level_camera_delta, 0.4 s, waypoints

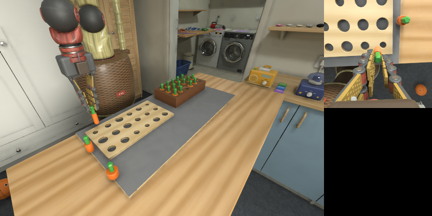R -267 279 449, 0 100 -1, -68 -1 -73, 13. Camera 419, -1 55 83, 100 2 0

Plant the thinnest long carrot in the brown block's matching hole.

R596463604501500500487
